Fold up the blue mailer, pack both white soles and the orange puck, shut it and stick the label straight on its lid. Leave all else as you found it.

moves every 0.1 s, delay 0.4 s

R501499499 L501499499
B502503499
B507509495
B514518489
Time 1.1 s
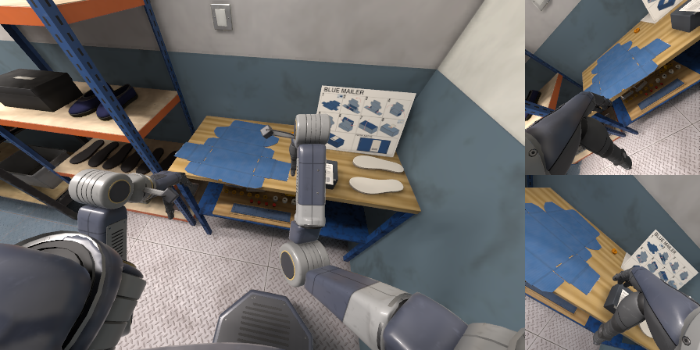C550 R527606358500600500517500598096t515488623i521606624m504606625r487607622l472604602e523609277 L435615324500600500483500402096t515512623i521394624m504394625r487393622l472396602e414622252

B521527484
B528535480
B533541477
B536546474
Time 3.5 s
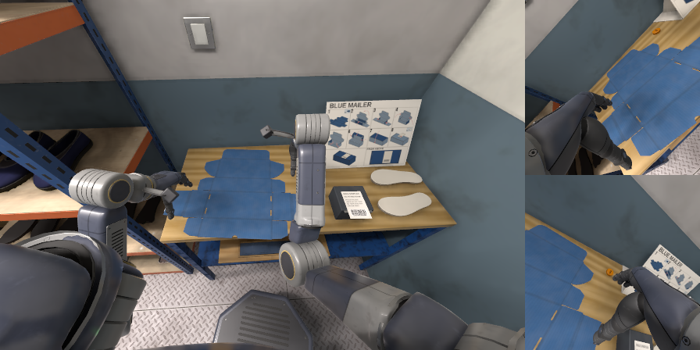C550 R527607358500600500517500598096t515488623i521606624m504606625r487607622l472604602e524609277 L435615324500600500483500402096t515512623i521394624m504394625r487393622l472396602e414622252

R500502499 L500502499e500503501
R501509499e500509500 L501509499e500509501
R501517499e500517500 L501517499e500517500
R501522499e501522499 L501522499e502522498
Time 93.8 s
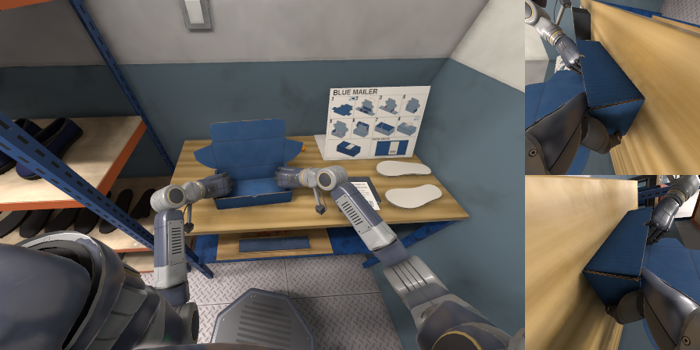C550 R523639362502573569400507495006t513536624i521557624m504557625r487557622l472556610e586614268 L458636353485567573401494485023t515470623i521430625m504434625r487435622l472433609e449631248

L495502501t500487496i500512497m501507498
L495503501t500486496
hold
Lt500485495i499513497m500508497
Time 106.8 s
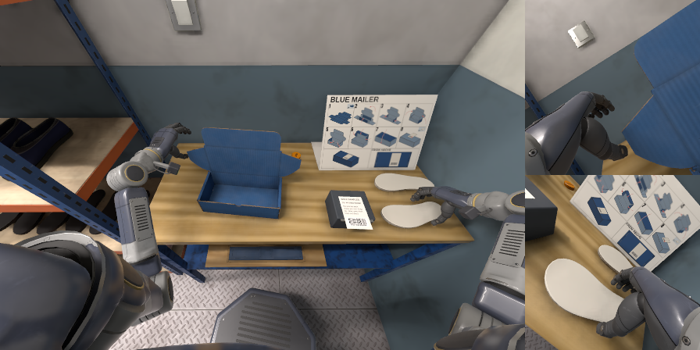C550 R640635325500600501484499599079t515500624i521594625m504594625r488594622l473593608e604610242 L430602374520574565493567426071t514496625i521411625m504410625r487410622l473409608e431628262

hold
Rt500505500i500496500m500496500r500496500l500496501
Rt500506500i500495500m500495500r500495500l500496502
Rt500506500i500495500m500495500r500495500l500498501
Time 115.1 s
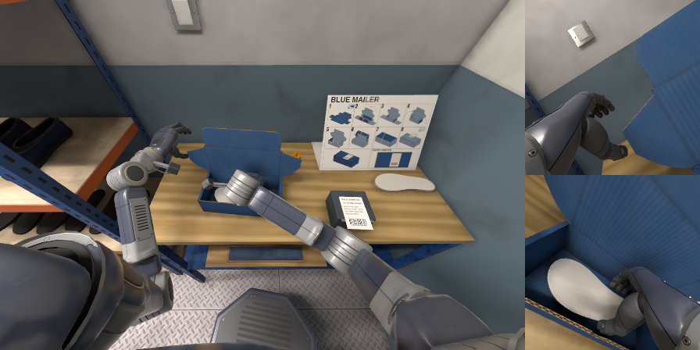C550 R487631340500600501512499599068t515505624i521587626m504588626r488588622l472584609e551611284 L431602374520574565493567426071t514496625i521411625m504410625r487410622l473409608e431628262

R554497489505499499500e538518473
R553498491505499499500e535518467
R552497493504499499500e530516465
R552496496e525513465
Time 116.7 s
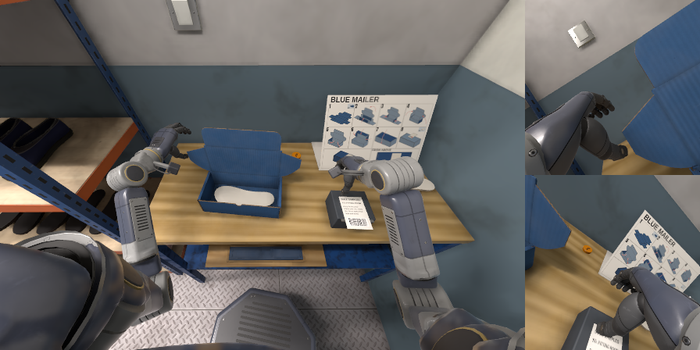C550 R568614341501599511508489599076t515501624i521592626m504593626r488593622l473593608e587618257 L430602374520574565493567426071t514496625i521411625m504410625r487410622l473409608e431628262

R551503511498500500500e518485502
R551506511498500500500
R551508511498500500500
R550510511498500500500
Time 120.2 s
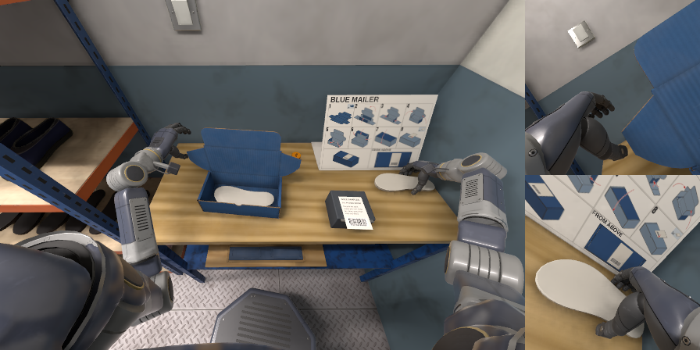C550 R647640359500600500506500600079t515500624i521594626m504593626r488595622l473593607e606594269 L430602374520574565493567426071t514496625i521411625m504410625r487410622l473409608e431628262

Rt500499500i500496500m500495500r500496500l500495500
Rt500501500i500501500m500499500r500495500l500499500
Rt500509500i500498500m500499499r500495500l500507500
Rt501518499i499494500m500498499
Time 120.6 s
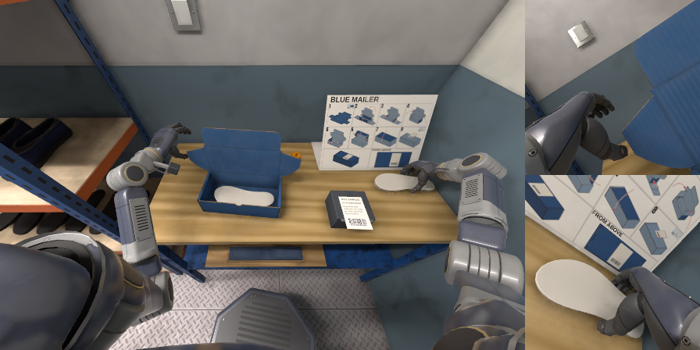C550 R647640359500600500506500600067t515505624i521589626m504586626r488589622l473580609e606594269 L430602374520574565493567426071t514496625i521411625m504410625r487410622l473409608e431628262

Rt501522498i499490500m500495499
Rm500493500r500497500
Rt501521498i500487499m501491499l500498500
Rt500520498
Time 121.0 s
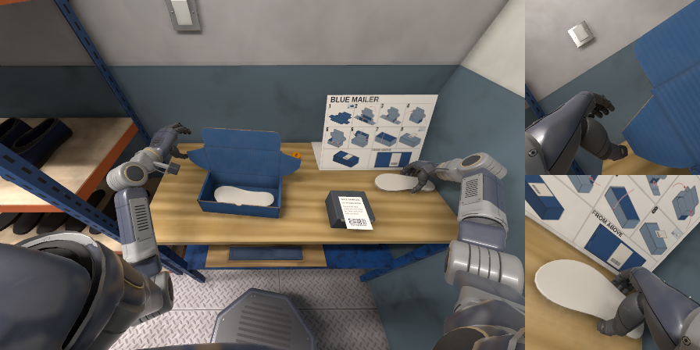C550 R647640359500600500506500600066t515505624i521588626m504585626r488583622l472579609e606594269 L430602374520574565493567426071t514496625i521411625m504410625r487410622l473409608e431628262

Rr500496499
hold
hold
hold
hold
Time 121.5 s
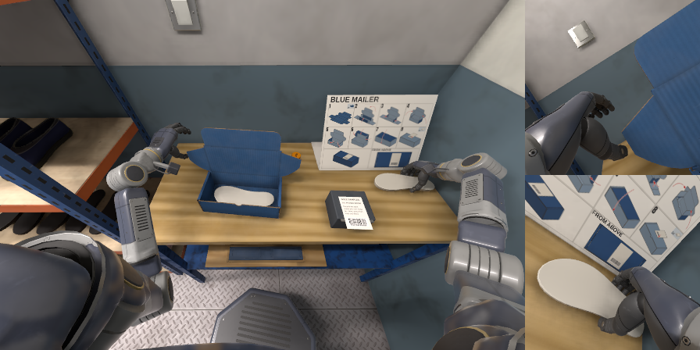C550 R647640359500600500506500600061t515509624i521586625m504584625r488582622l472582609e606595269 L430602374520574565493567426071t514496625i521411625m504410625r487410622l473409608e431628262

hold
R499498499
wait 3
R499486498
R498473496e507494496
R493460496501499500500e509493494
R486453495501500500500
R475453492502500500500
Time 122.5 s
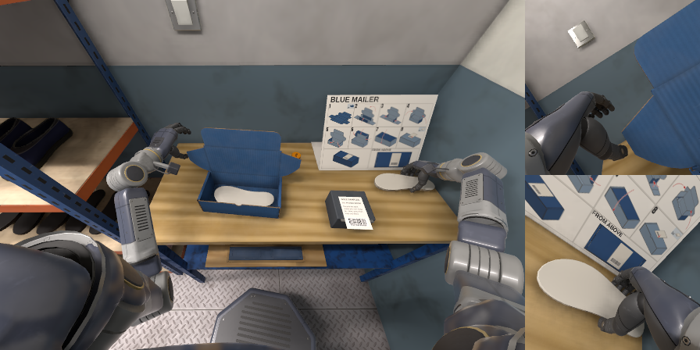C550 R647639359500600500506500600060t515509624i521585625m504583625r488581621l472582609e606595269 L430602374520574565493567426071t514496625i521411625m504410625r487410622l473409608e431628262

R466460487502500500500
R458473483502501500500
R452485481503501500500
R448494481503501501500
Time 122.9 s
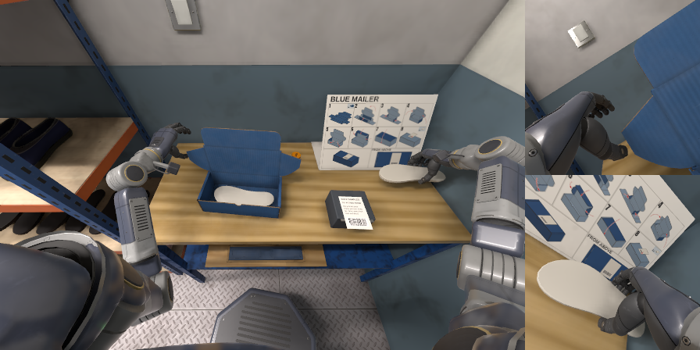C550 R643621358501600501506499600060t515509624i521585625m504583625r488581621l472582609e609593266 L430602374520574565493567426071t514496625i521411625m504410625r487410622l473409608e430628262

R447497481503501501500e485524485
R448499482503500500500e484522485
R448501482503500500500
R447501481503501501500
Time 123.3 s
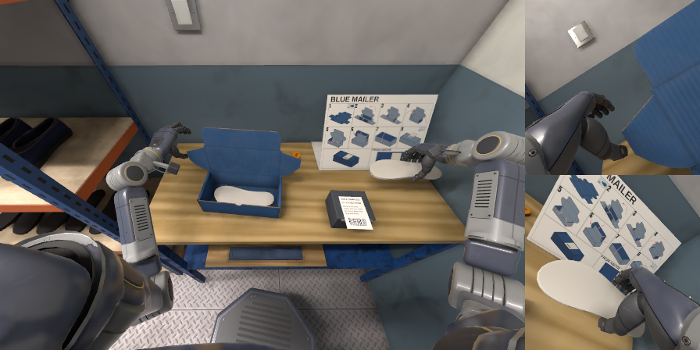C550 R624611351501600506507494600060t515509624i521585625m504583625r488581621l472582609e607601260 L430602374520574565493567426071t514496625i521411625m504410625r487410622l473409608e431628262

R447501481503501501500
R448501482503500500500
R448500482503500500500
R448500482502501500500e481513495
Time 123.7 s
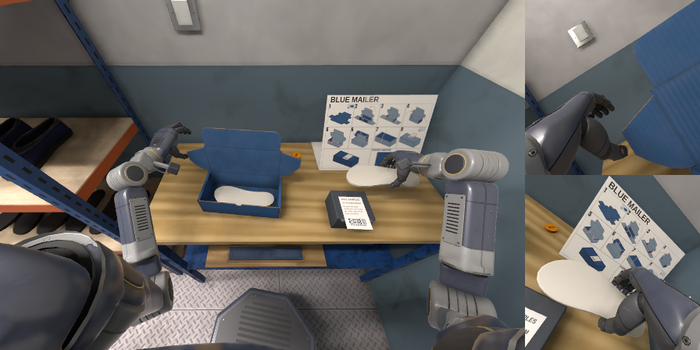C550 R601611343502599511508489599060t515509624i521585625m504583625r488581621l472582609e599612253 L430602374520574565493567426071t514496625i521411625m504410625r487410622l473409608e431628262

R448500482502501500500e482511495
R449501481503500500500e480510496
R449501483503500500500e481509499
R448501490e488502512
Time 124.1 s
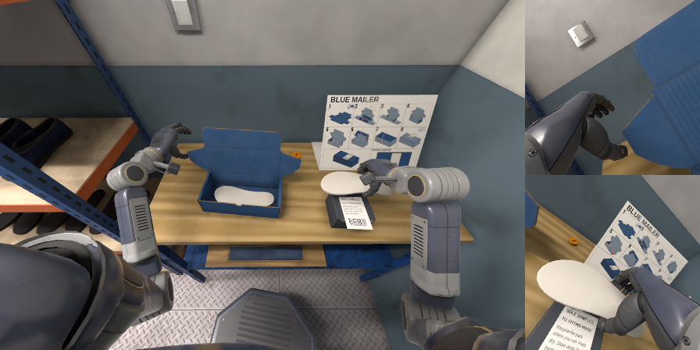C550 R578612336502599516510484598060t515509624i521585625m504583625r488581621l472582609e588620249 L430602374520574565493567426071t514496625i521411625m504410625r487410622l473409608e431628262

R447501498499500501500t499521498i500490500m499493499e495494526
R447502503497500501500e496489537
R447502505497500501500e492487542
R446501505497500501500e486486543
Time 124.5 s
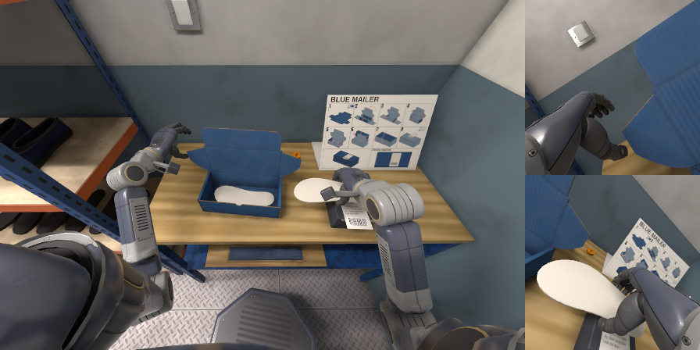C550 R556612329503598520510479597060t515509624i521585625m504583625r488581621l472582609e580625248 L430602374520574565493567426071t514496625i521411625m504410625r487410622l473409608e431628262

R446501505e480485541
R446501505498500501500e475484537
R446501505497499501500
R446501505497499501500
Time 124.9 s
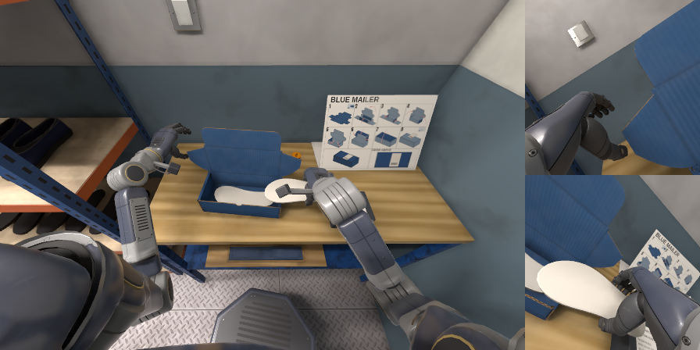C550 R532613330502599517511483598060t514509624i521585626m503583625r487581621l472582609e577621262 L431602374520574565493567426071t514496625i521411625m504410625r487410622l473409608e431628262

R447502506497500501500
R448502510493500501500
R453503514489500501500
R472501509493499502500
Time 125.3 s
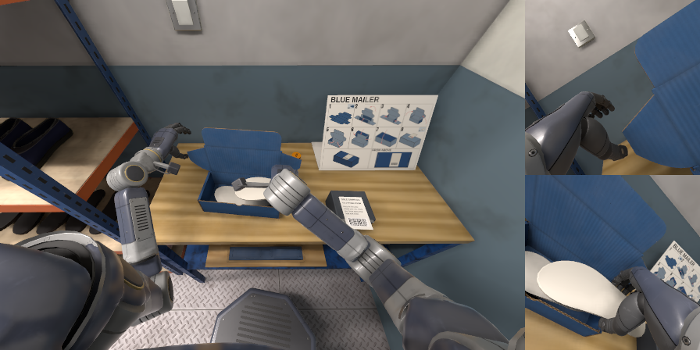C550 R508614333502599512511488599060t514509624i521585626m503583625r487581621l472582609e566614279 L430602374520574565493567426071t514496625i521411625m504410625r487410622l473409608e431628262

R492500502498499502500
hold
R503499499
hold
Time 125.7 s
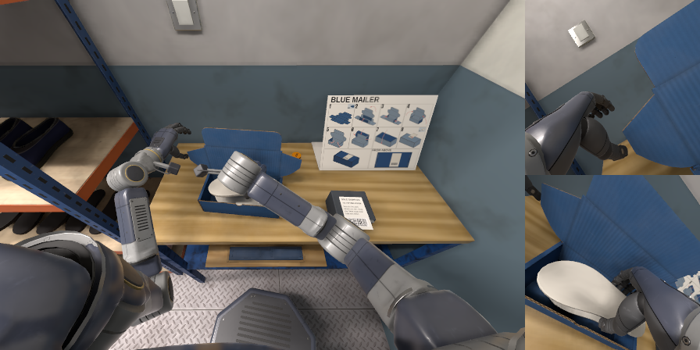C550 R486616337501600500511500599060t514509624i521585626m503583625r487581621l472582609e549605289 L431602374520574565493567426071t514496625i521411625m504410625r487410622l473409608e431628262

hold
R501500499
R502500499
hold
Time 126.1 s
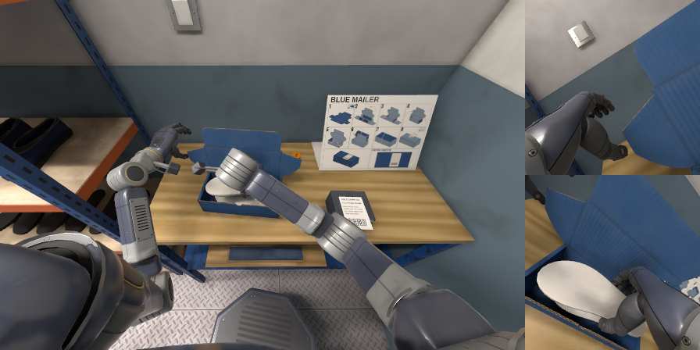C550 R486616338500600500511500599060t514509624i521585626m503583625r487581621l472582609e547605290 L431602374520574565493567426071t514496625i521411625m504410625r487410622l473409608e431628262

hold
hold
R501507503e503500501
R501516506e505503498
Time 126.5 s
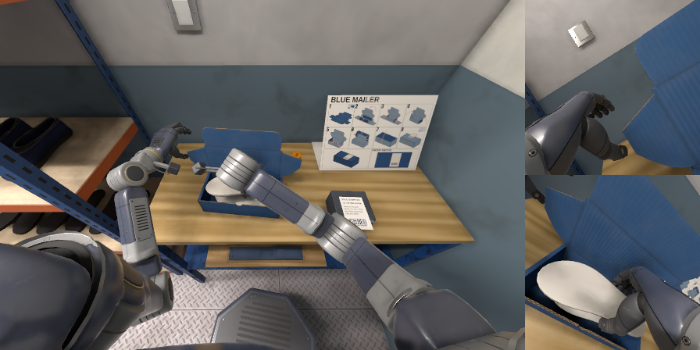C550 R486616338500600500511500599060t514509624i521585626m503583625r487581621l472582609e547605290 L431602374520574565493567426071t514496625i521411625m504410625r487410622l473409608e431628262

R501522504
R501524501
R501526499
R501525498
R501519498
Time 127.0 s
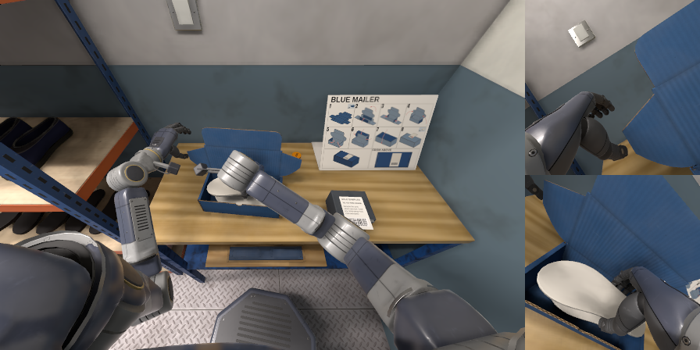C550 R486620339500600500510500599060t514509624i521585626m503583625r487581621l472582609e549605289 L431602374520574565493567426071t514496625i521411625m504410625r487410622l473409608e431628262

R501512499
hold
R501501499
hold
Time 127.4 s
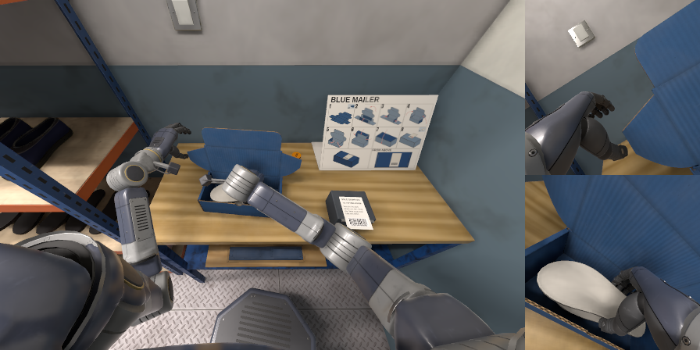C550 R486631340500600500510500599060t514509624i521585626m503583625r487581621l472582609e550610285 L431602374520574565493567426071t514496625i521411625m504410625r487410622l473409608e431628262

hold
Rt501516499i500492500m501495500r500498500
Rt500505500i500497500m500498500r500499500
R501498499t500499500i500501500m500501500r500501500l500501500
Rt500498500i500502500m500502500r500502500l500503500
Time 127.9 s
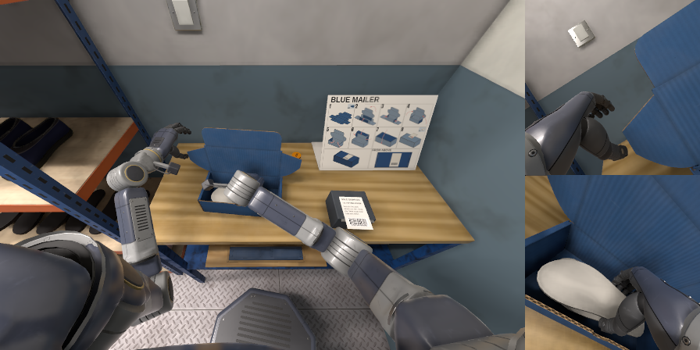C550 R486635340500600500510500599062t515508624i521586626m503584625r487581621l472582609e551612283 L431602374520574565493567426071t514496625i521411625m504410625r487410622l473409608e431628262

R500499499t500498500i500503500m500503500r500504500l500504500
Rt500497500i500504500m500504500r500505500l500504500
Rt500494500i500506500m500507500r500509500l500509498
Rt500496500i500504500l500508498
Ri500501500
Rm501503500
hold
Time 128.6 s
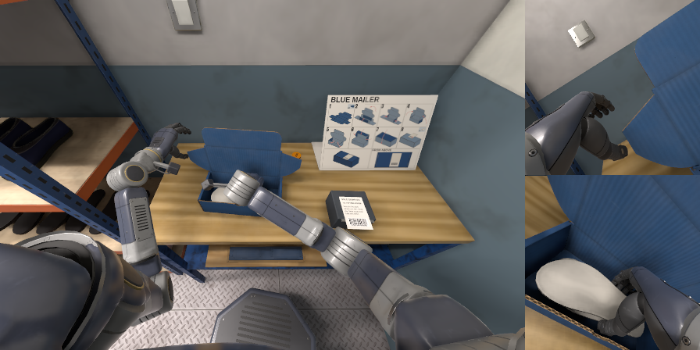C550 R486634340500600500510500599070t515504624i521590626m503588625r487586621l472587609e551612283 L431602374520574565493567426071t514496625i521411625m504410625r487410622l473409608e431628262

R501497499m501502499l500499500
R501492499
R502474499501500499500l500499501
R506458496502500499500e498485515
R520461489507500499500e512495505
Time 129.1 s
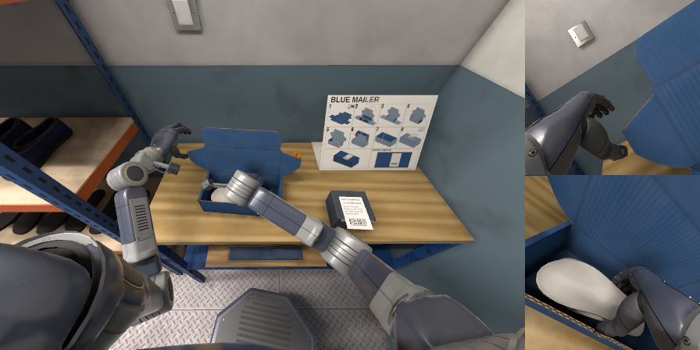C550 R486634340500600500511500599077t514501624i521593626m504593626r487592621l472594607e551612283 L431602374520574565493567426071t514496625i521411625m504410625r487410622l473409608e431628262

R537475483511499499500m500499501l500501500e528511489
R548488483510498499500e536519478
R553495487506497499500e538520471
R554498490505497498500e536519465
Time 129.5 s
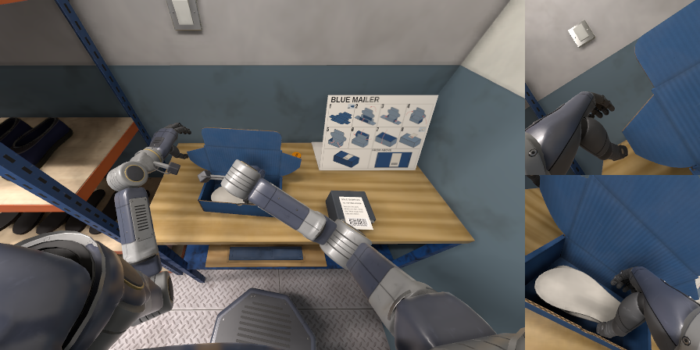C550 R488622339501600503510497599077t514501624i521592626m504594625r487592621l472593608e550608287 L431602374520574565493567426071t514496625i521411625m504410625r487410622l473409608e431628262

R554498491504498498500e532517462
R553498496500500498500
R552499502496502496500
R552500508494504495500
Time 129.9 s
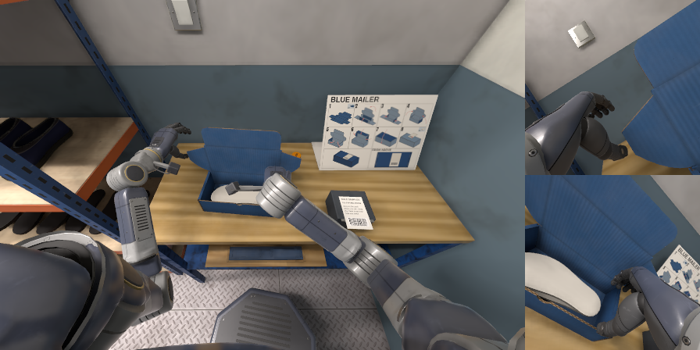C550 R509617333501599516507483598077t514501624i521592626m504593626r487592621l472593608e564615278 L431602374520574565493567426071t514496625i521411625m504410625r487410622l473409608e431628262

R549501514492505497500
R536502530491503502500e515486515
R523503545491501506500e512479526
R515502552494500506500e507478529
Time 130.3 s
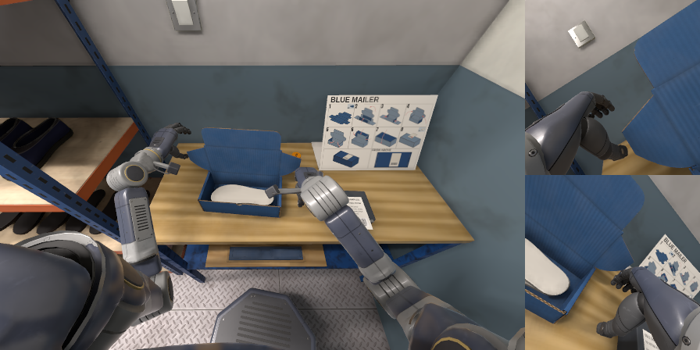C550 R532616333506599515507484599077t514501624i521592626m504593626r487592621l472593608e576620265 L430602374520574565493567426071t514496625i521411625m504410625r487410622l473409608e431628262

R511501552497500504500e503478529
R508501552e500477528
R505501552501498500500
R495504551501493500500
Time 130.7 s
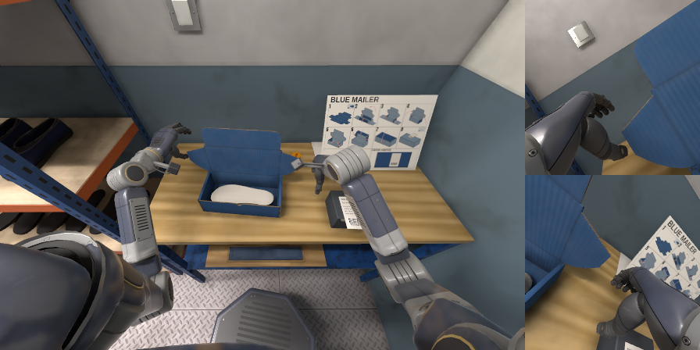C550 R547618348502600502511498599077t514501624i521592626m504593626r487592621l472593608e582615270 L430602374520574565493567426071t514496625i521411625m504410625r487410622l473409608e431628262

R485509549501488500500
R480513548502487500500
R480516546502488500500
R482522543501493500500
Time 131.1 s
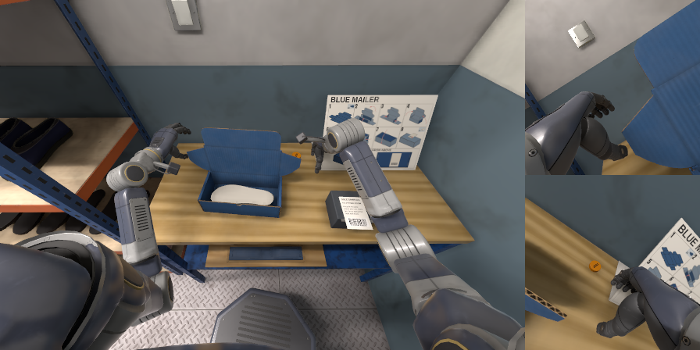C550 R550618371500600499508501600077t514501624i521592626m504593626r487592621l472593608e582604283 L430602374520574565493567426071t514496625i521411625m504410625r487410622l473409608e431628262

R484527537
R489520522
hold
hold
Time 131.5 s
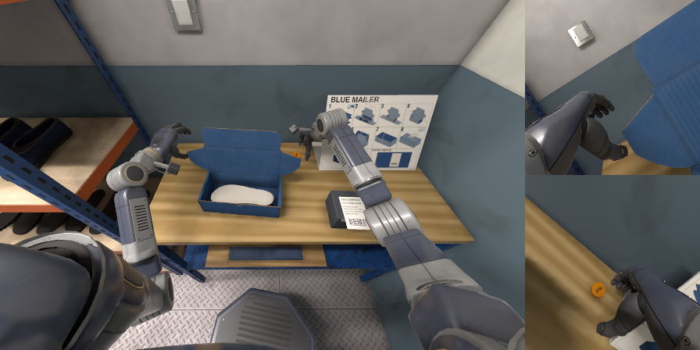C550 R543625392500600499490501600077t514501624i521592626m504593626r487592621l472593608e574594294 L430602374520574565493567426071t514496625i521411625m504410625r487410622l473409608e431628262

hold
hold
hold
hold
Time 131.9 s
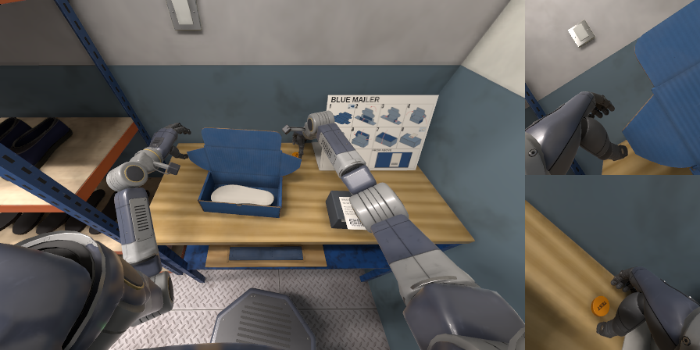C550 R539631400500600499490501599077t514501624i521592626m504593626r487592621l472593608e565587300 L431602374520574565493567426071t514496625i521411625m504410625r487410622l473409608e431628261

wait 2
R500510498501499500500t501505500i500496500m500495500r500495500l500496501
R500519498
R501520499t500505500i500496500m500495500
R501515499i500499500m499500500
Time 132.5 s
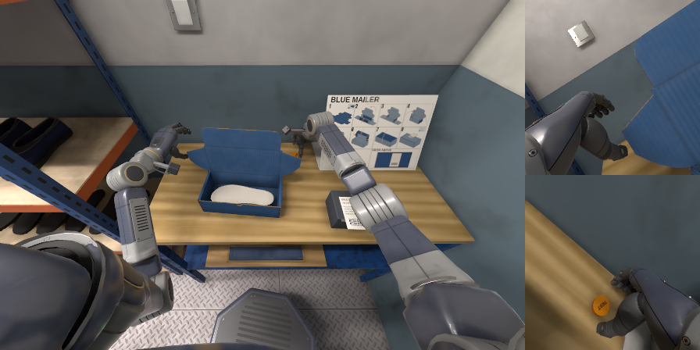C550 R539632400500600500490500599077t514501624i521592626m504593626r487592621l472593608e565588300 L430602374520574565493567426071t514496625i521411625m504410625r487410622l473409608e431628261

R500508498t500509500i500496500m500498499
Rt500503500i500499500
Rt501510500i500495500m500496500
Rt500496500i500501500m500500501l499504499
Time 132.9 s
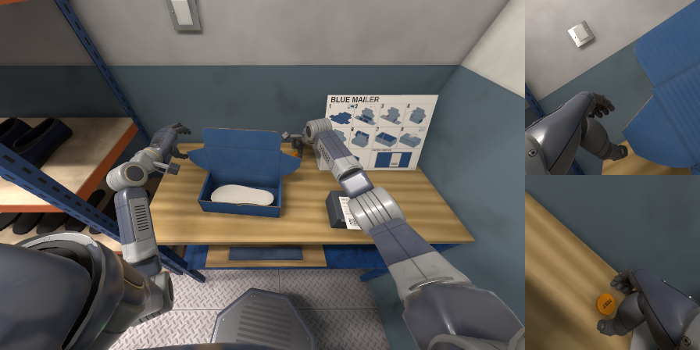C550 R539638400500600500489500599068t515506624i521589626m505588626r487588621l473586610e564590299 L430602374520574565493567426071t514496625i521411625m504410625r487410622l473409608e431628261

Ri500501500m500501500
Rt500493500l499504499
Rt500497500
R501498499t500499500
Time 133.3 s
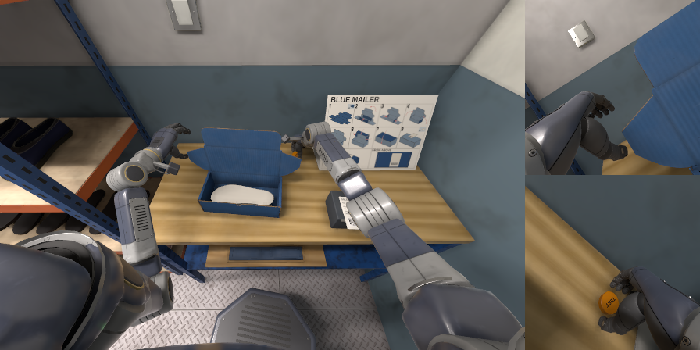C550 R539640400500600501489500599059t515512624i521586626m504586625r487588621l473585610e564591298 L430602374520574565493567426071t514496625i521411625m504410625r487410622l473409608e431628262

hold
hold
hold
Rt500505500i500496500m500495500r500495500l500496500
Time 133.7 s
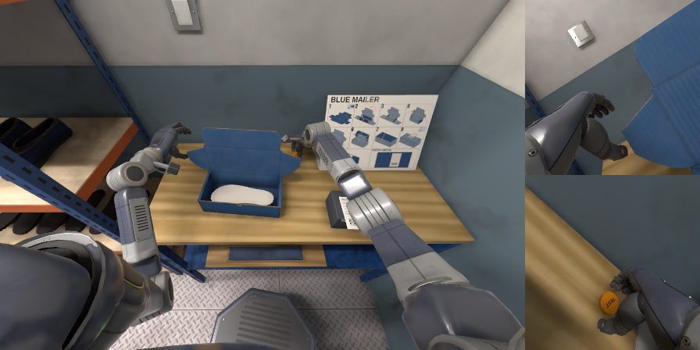C550 R539640400500600500489500599065t515507624i521587626m504587625r487588621l472590609e564591298 L430602374520574565493567426071t514496625i521411625m504410625r487410622l473409608e431628261

hold
Ri500496500m500495500r500495500l500496500
Rt500504500i500495500m500495500r500495500l500496500
Rt500504500m500495500r500495500l500495500
Rt500504500i500495500m500495500r500495500l500496500
Rt500504500i500495500m500495500r500495500l500496500
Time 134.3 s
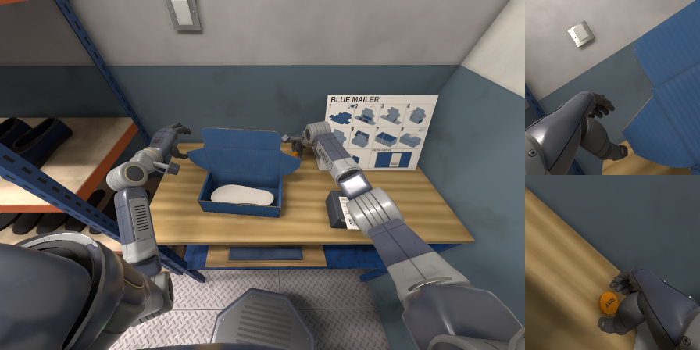C550 R539640400500600500489500599058t515510625i521584626m504583625r487584621l472586609e564590299 L430602374520574565493567426071t514496625i521411625m504410625r487410622l473409608e431628261

Rt500504500i500494500m500495500r500495500l500496500
Rt500504500i500494500m500496500r500495500l500496500
Rt500504500i500494500m500495500r500495500l500496500
Rt500501500i500497500m500496500r500495500l500495500
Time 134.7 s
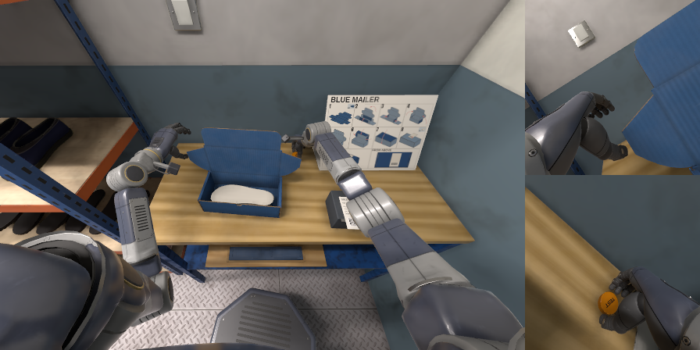C550 R539640400500600501489500599048t515515624i521578626m504577625r487578621l472581609e564590299 L430602374520574565493567426071t514496625i521411625m504410625r487410622l473409608e431628261

Rt500500499i500499499m500495500r500495500l500495500
Rt500508499i500495499m500500499r500495500l500493500
Rt501517497i500492498m500499499
Rt501520496i500490498m500498499
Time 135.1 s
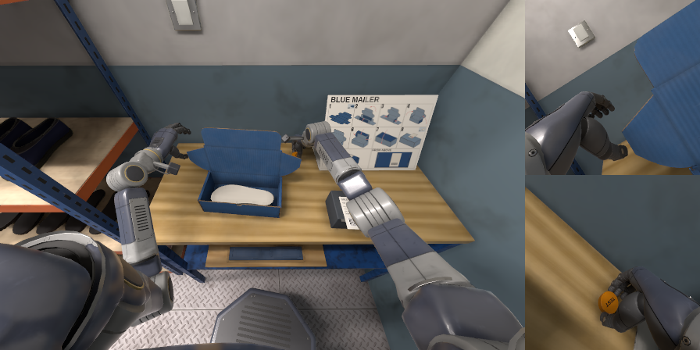C550 R539640400500600501489500599039t515518625i521572626m504572625r487572621l472576609e564590299 L430602374520574565493567426071t514496625i521411625m504410625r487410622l473409608e431628261

Rm500496499
Ri499488498m500494499
hold
Rt502517496i499487497m500494498
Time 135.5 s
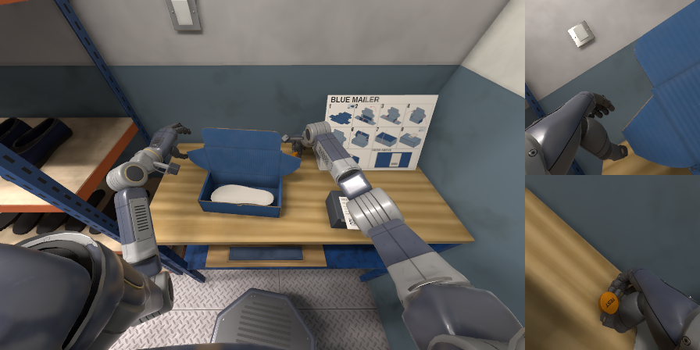C550 R539640400500600500489500599037t515519624i521571625m504571625r487566621l472568609e564590299 L430602374520574565493567426071t514496625i521411625m504410625r487410622l473409608e431628261

hold
hold
R501487497
R501474494
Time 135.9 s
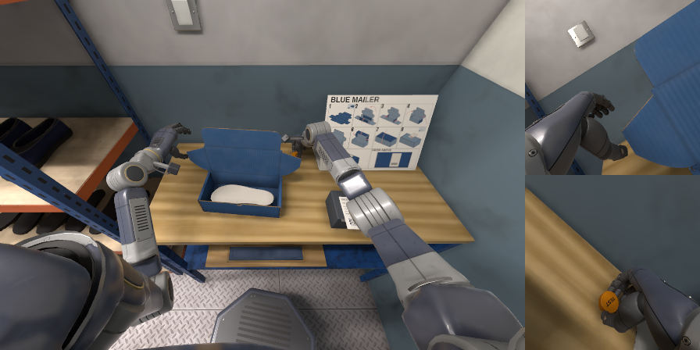C550 R539640400500600501489499599036t515520624i521572626m504571625r487565621l472567609e564590299 L430602374520574565493567426071t514496625i521411625m504410625r487410622l473409608e431628261

R504463488500502500500e515497499
R508458480500504500500
R512463471500506501500t501519496
R515474463499507501500t501520496i500487497
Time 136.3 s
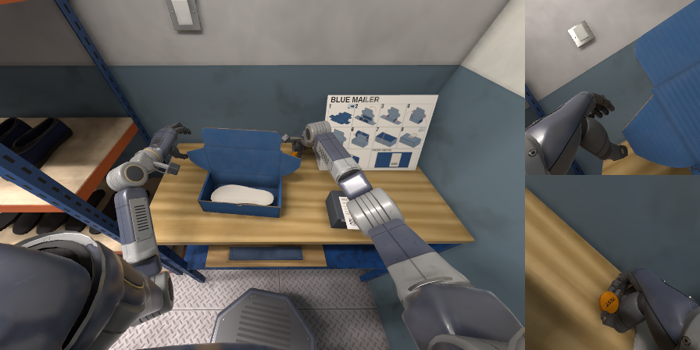C550 R539638400500600500489500599036t515520624i521571626m504570625r487565621l472567609e565590298 L430602374520574565493567426071t514496625i521411625m504410625r487410622l473409608e431628261

R518486456499509500500
R519494451499510500500
R514498448499508500500
R507499447499505500500e512523473
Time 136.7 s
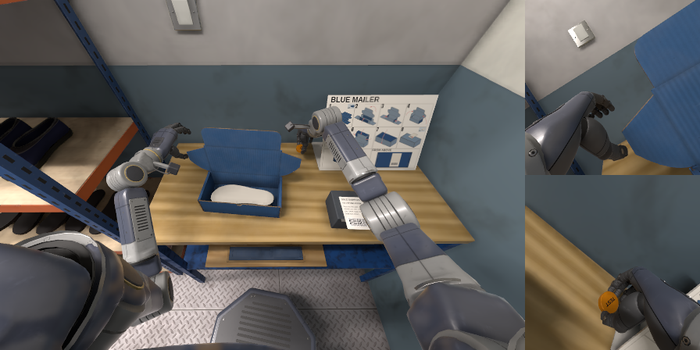C550 R542622392500600501494499600036t515520624i521571626m504570625r487565621l472567609e573592295 L430602374520574565493567426071t514496625i521411625m504410625r487410622l473409608e431628261

R499500446e508521473
R493500446500501500500e503522473
R487500446504500499500e497525468
R482500447509500499500e491529461
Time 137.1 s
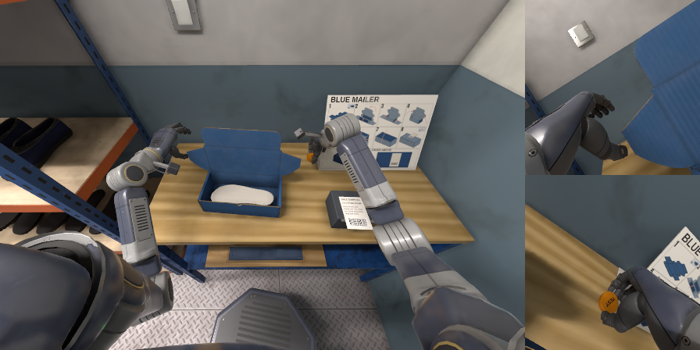C550 R549618372500600501508499600036t515520624i522571626m504571625r487565621l472567609e581603284 L430602374520574565493567426071t514496625i521411625m504410625r487410622l473409608e431628262

R477499450512500499500e486528459
R471499457511500499500
R461499476
R451500494499500500500
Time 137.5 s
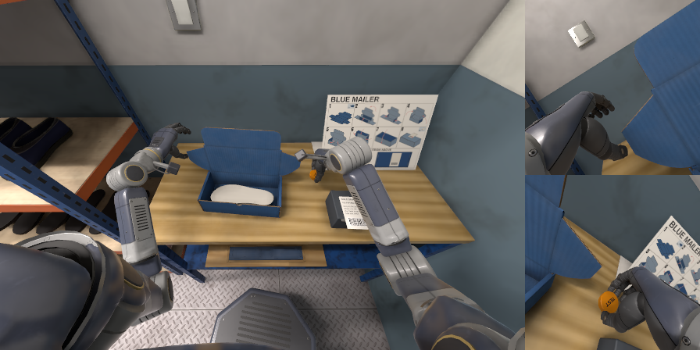C550 R546617349500600505510495599036t515520624i522571626m504571625r487565621l472567609e582614271 L430602374520574565493567426071t514496625i521411625m504410625r487410622l473409608e431628262

R446500503496500500500
R446500504495499500500e477481545
R446499502496499501500e473480539
R447499503495500501500
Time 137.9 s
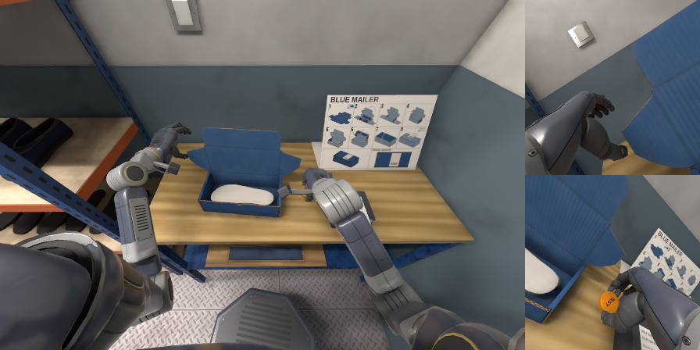C550 R533617333501598519510481598036t515520624i522571626m504571625r487565621l472567609e576623260 L430602375520574565493567426071t514496625i521411625m504410625r487410622l473409608e431628262

R448501508492500501500
R453502513489500501500
R472501509492499502500
R492500502
